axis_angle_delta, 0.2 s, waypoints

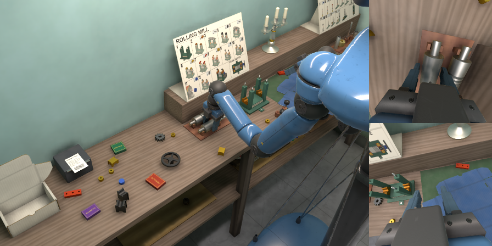R 507 -310 176, 68 0 -73, 1 -100 0, 50. L 572 161 35, 12 1 -99, 99 1 12, 51. Base. Camera -368 1095 1224, 57 -47 -67, -63 -78 1

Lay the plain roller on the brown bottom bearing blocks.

right position: 0.0 0.0 0.0
left position: -0.1 0.1 -0.4; rotation: -0.16 -0.98 -0.07 0.1
base: 0.0 0.0 0.0
